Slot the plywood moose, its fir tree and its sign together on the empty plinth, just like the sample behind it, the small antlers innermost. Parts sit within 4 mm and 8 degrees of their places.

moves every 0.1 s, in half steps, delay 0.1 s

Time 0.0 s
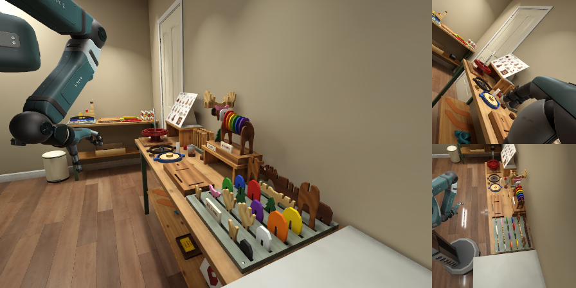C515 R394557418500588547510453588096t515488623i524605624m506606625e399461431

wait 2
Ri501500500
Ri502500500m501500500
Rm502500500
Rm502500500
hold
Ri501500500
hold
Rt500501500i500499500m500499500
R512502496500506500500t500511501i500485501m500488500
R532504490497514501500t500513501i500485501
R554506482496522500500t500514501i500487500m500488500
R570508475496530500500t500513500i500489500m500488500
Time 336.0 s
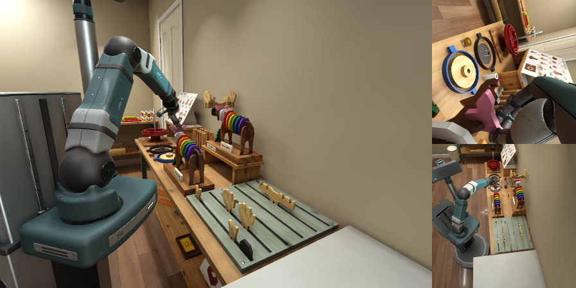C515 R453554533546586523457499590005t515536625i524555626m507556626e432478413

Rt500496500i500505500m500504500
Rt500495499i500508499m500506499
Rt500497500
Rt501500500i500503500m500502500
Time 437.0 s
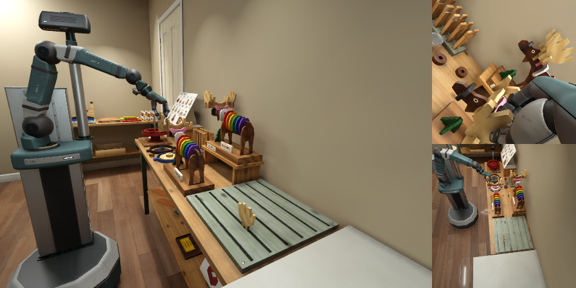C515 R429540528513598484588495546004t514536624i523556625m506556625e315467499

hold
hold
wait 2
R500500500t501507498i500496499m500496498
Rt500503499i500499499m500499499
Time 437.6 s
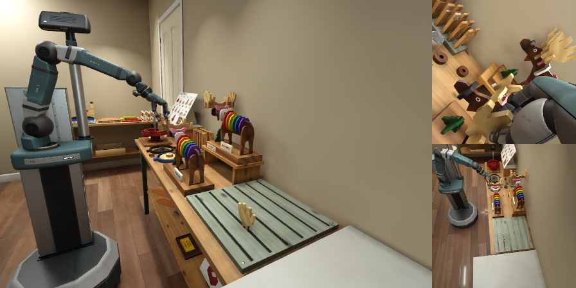C515 R429542528513598484588496546005t514536624i523556625m506556625e315468499

Rt500499500i500501500m500501500
Rt500497500i500503500m500503500
Rt500496500i500504500m500504500
hold
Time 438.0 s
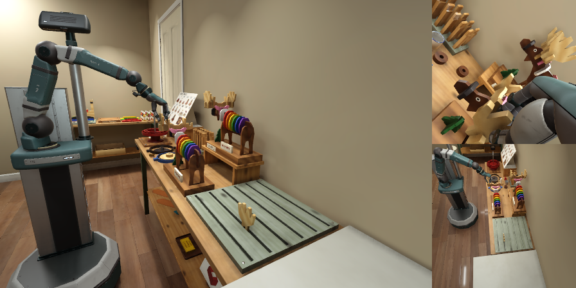C515 R429542528513598484588496546009t514534624i524558626m506558625e315468499

Ri499503500
Ri500502500m500501500
Rt501500500m500501500
hold
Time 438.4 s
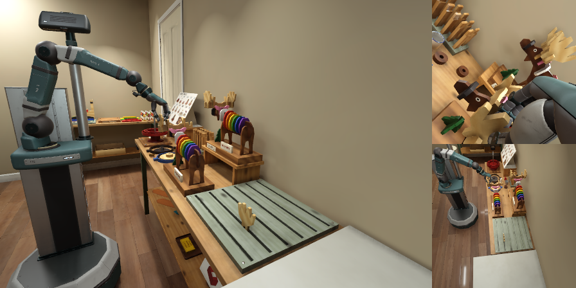C515 R429542528513598484588496546015t514531624i523561625m506561625e315468499

hold
hold
R500496500
R500476500
R500454500t500496500i500505500m500505500
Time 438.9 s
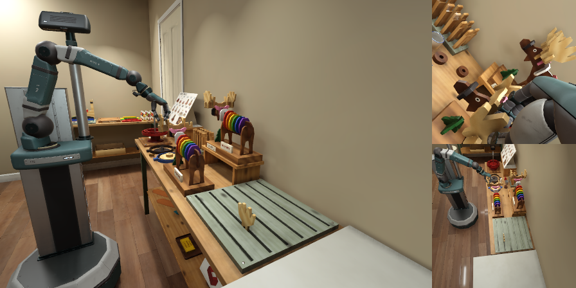C515 R429540528513598484588495546015t515531624i524562625m506562625e315467499

R504434501
R516428500
R549458499498500500500i500501500
R580500499494498499500
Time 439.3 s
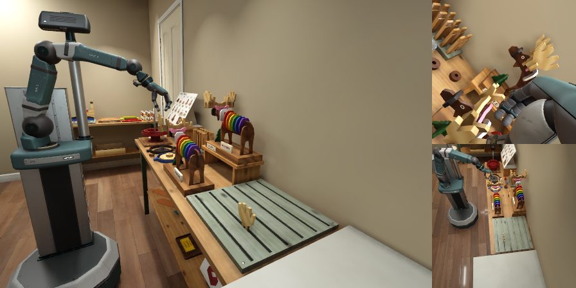C515 R434527528513598484588496546024t515528624i524566625m506566625e317468499

R594530500494496499500
R595540498495496497500
R589544497495496497500
R586550500495496497500
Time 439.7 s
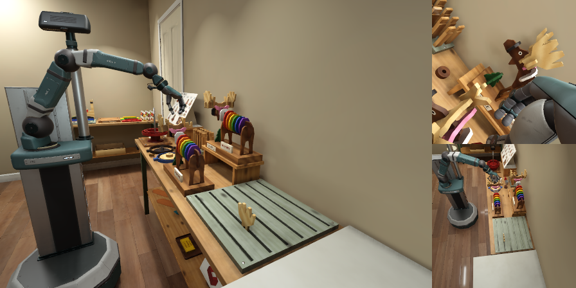C515 R454534527514597480587497549024t515528624i524566625m506567625e336477503

R585558502493494496500
R581562503493492496500
R570568507491490494500
R561574509491488494500
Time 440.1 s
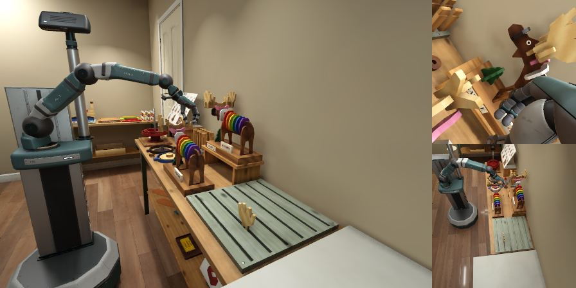C515 R471548528517595475584499554024t515528624i524566625m506567625e353492505

R547570510491490496500
R535560508493492496500
R518534504
R503510503498498498500
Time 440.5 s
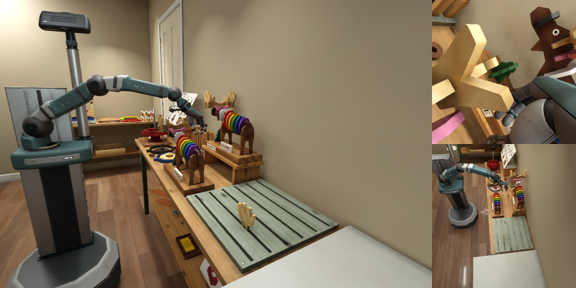C515 R480560530521594472580500559024t515528624i524566625m506567625e361502507

hold
hold
R500500500
hold
B502500500
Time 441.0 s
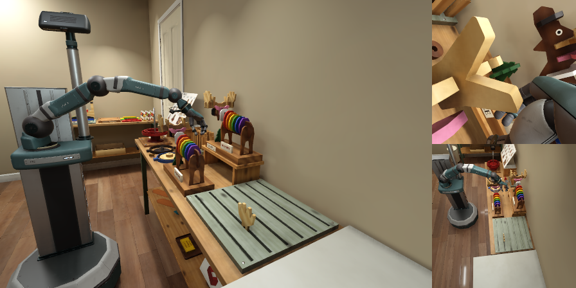C515 R480560530522593472580500560024t515528624i524566625m506567625e361502507

B508500499
B517500497
B527500495
B535500494
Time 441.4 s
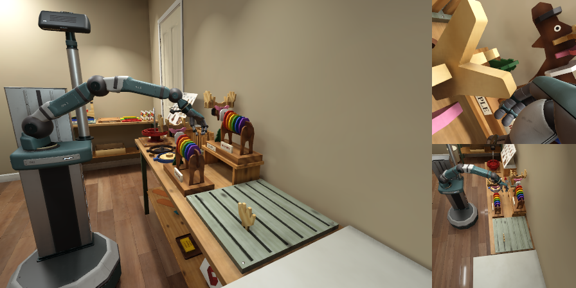C515 R482560525522593471580500559024t515528624i524566625m506567625e364502501

B543500493
B550500491
B556499490
B560499489
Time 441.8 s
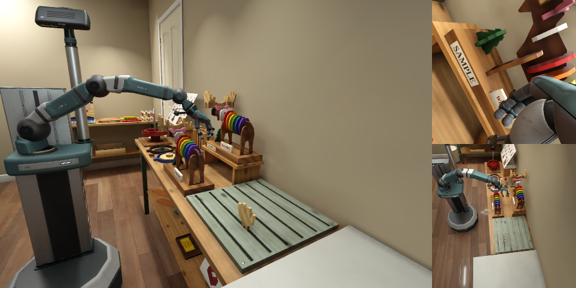C515 R492560503521593471582500558024t515528624i524566625m506567625e374502480

B564499490
B567499490
B569499489
B569499489
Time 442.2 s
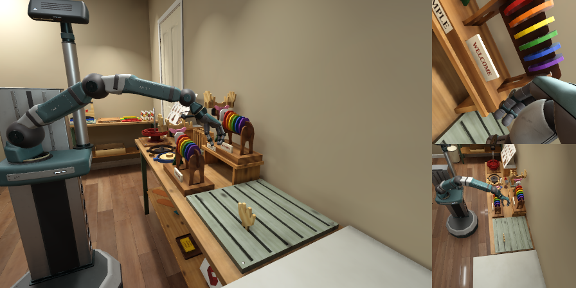C515 R506560471520593470584500555024t515528624i524566625m506567625e388502451

B567499490
B565499490
B562500491
B557500492
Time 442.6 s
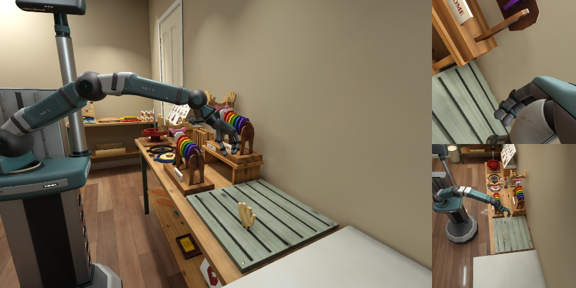C515 R519560438519593470585500552024t515528624i524566625m506567625e400502423

B551500491
B545500491
B537500493
B529500494
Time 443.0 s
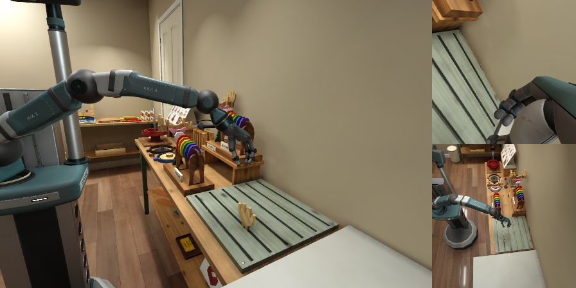C515 R528560413518593469587500550024t515528624i524566625m506567625e408502403

B520500496
B511500498
hold
hold
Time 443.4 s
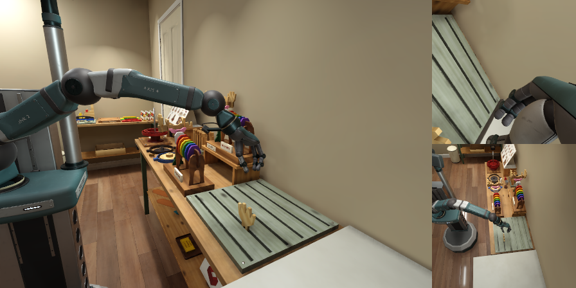C515 R531560404518593469587500549024t515528624i524566625m506567625e410502397

hold
R500500498
hold
hold
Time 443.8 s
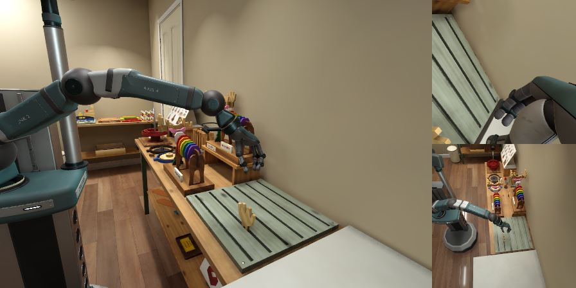C515 R531560404518593469587500549024t515528624i524566625m506567625e410502397

R498524498
R496552496
R496574496500502500500
R496584496502502500500
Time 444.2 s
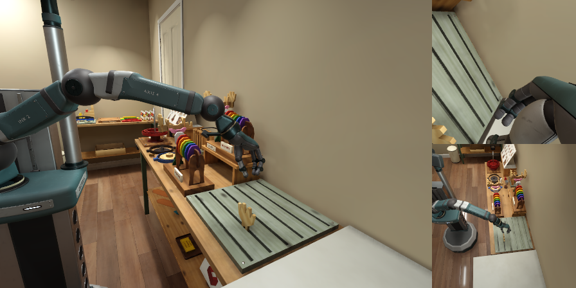C515 R530568404518593469587500549024t515528624i524566625m506567625e411503397

R495592494
R495594494500502502500
R496588496
R498578500
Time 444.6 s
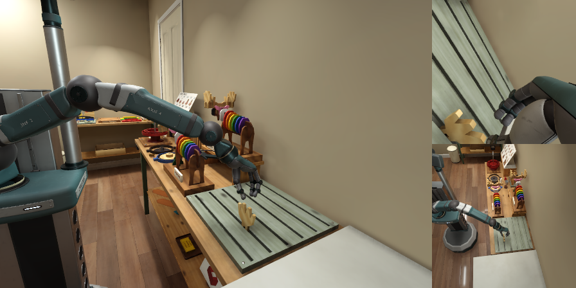C515 R529588403516594469588500548024t515528624i524566625m506567625e414509397

R498562500
R500546500
R500524500
hold
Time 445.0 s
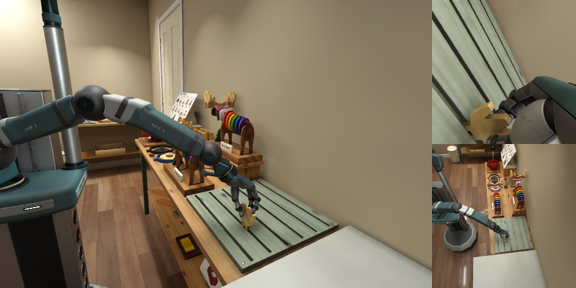C515 R529600403516594469588500548024t515528624i524566625m506567625e417513397

hold
hold
Rt500505500i500495500m500495500
hold
Rt500505500i500495500m500495500
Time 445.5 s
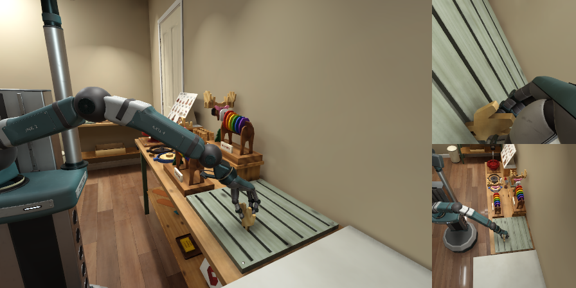C515 R529601403516594469588500548019t515530624i524564626m506564625e417513397

Rt500505500i500495500m500495500
Rt500504500i500495500m500495500
Rt500504500i500494500m500495500
Rt500505500i500494500m500495500
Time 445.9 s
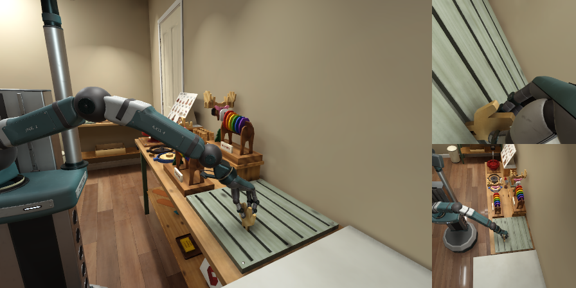C515 R529601403516594469588500548008t515535625i524558626m506558625e417513397

Rt500500499i500499500m500497500
Rt501505498i499498499m500499499
Rt501510497i499497498m500498498
Rt501513496i499495498m500497498
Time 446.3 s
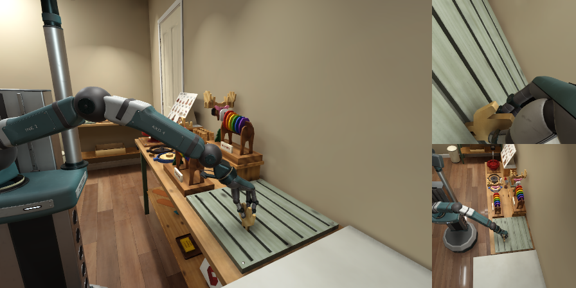C515 R529601403516594469588500548006t515535624i524556626m507556625e417513397

Rt501511497m499496498
Ri499494498m499495498
hold
hold
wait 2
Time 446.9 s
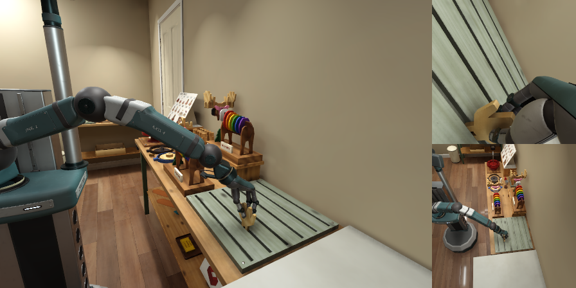C515 R529601403516594469588500548005t515537624i524556626m506556625e417513397

hold
R500496500
R500480500
R498460500
R496440502
R492424501500500500500
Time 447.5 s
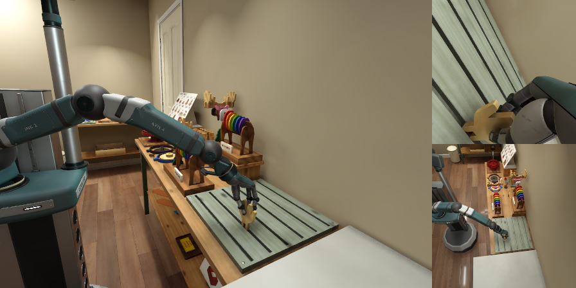C515 R529595403516594469588500548005t515537624i524556626m506556625e415509397

R488412501
R484404501
R482402502
R482400502
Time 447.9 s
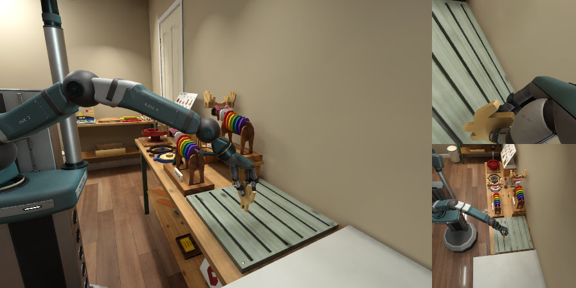C515 R526575403517594470588500548005t515537624i524556626m506556625e408499397

R480400502
R480402502
R480402504500500500500
R480404504
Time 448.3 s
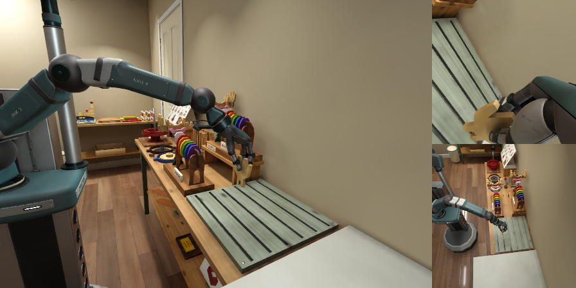C515 R522554404517594470588500548005t515537624i524556626m506556625e401491397

R480402502
R480402502
R480402502500500502500
R480408502
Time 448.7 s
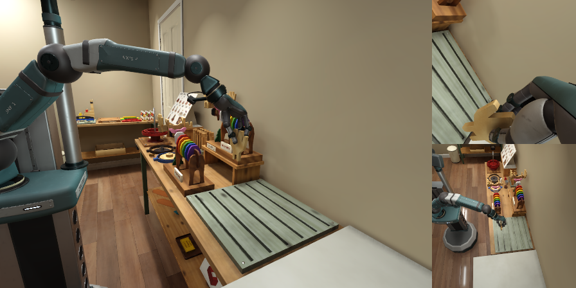C515 R518532405517594470588500548005t515537624i524556626m506556625e397486397

R484418503500500500500
R486430501
R492460501
R498488500
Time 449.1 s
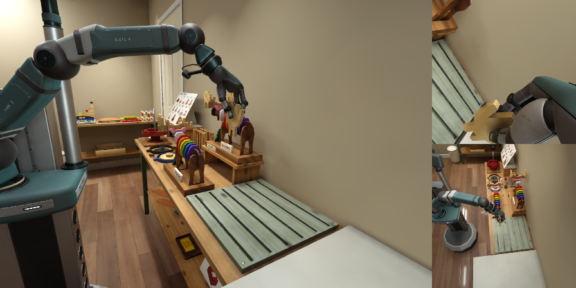C515 R514515405517594470587500548005t515537624i524556626m506556625e396485397

hold
hold
hold
B496500500
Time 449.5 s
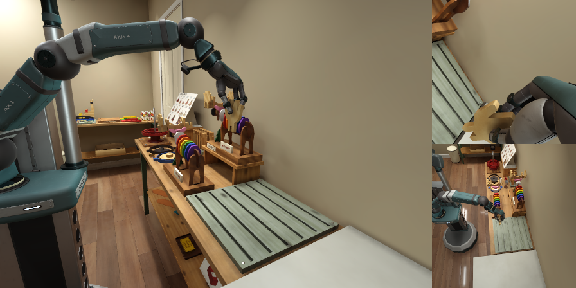C515 R514515405517594470588500548005t515537624i524556626m506556625e396486397

B490500500
B482500501
B475500501
B468500501
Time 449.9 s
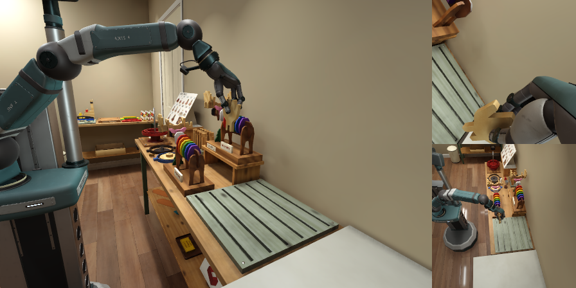C515 R512515412517594470587500548005t515537624i524556626m506556625e393486403

B462500502
B456500502
B450500502
B445500502
